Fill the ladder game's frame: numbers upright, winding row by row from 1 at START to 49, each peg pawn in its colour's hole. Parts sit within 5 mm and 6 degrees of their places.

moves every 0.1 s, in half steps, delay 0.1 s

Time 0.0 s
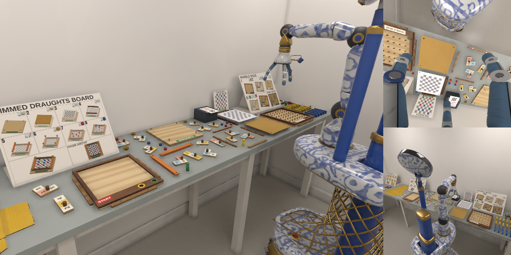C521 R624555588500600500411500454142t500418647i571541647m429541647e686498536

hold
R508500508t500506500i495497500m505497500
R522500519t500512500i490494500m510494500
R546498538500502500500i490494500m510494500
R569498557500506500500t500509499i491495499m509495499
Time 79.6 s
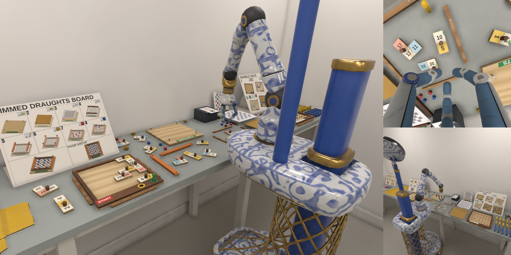C521 R553609568500600500403500523025t500480646i518510646m482510646e564484517

B471464500
B470462500
B469461500
B470462500
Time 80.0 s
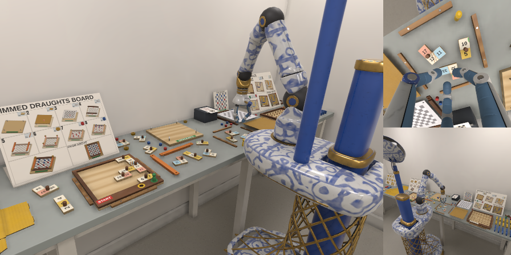C521 R572609569500600500403500523025t500480646i518510646m482510646e584484518

B471464500
B473467500
B476470500
B480475500
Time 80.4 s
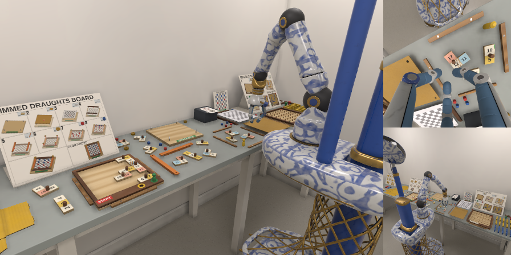C521 R592609570500600500403500523025t500480646i518510646m482510646e604484519

B485480500
B490487500
B495493500
B498496500
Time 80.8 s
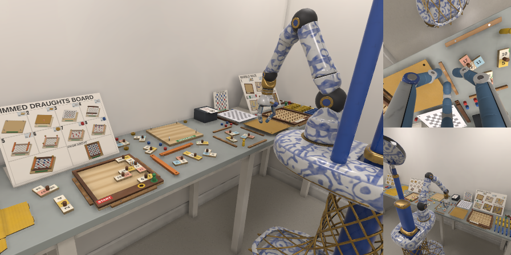C521 R604609571500600500403500523025t500480646i518510646m482510646e615484519

B501493500
B502485500
B503476500
B503469500
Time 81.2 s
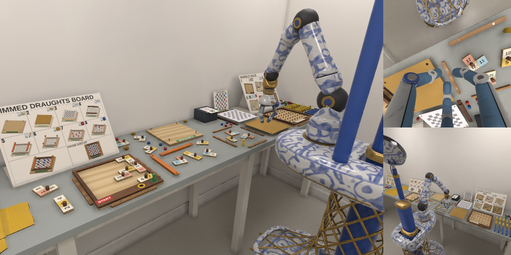C521 R607609574500600500403500523025t500480646i518510646m482510646e620484524

B504462500
B505456500
B506451499
B506447499
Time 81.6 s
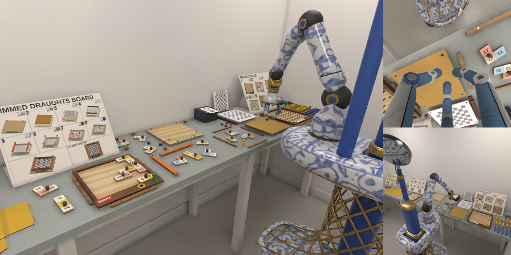C521 R617609585500600500403500523025t500480646i518510646m482510646e629484533

B506443500
B507440500
B507437500
B507437500
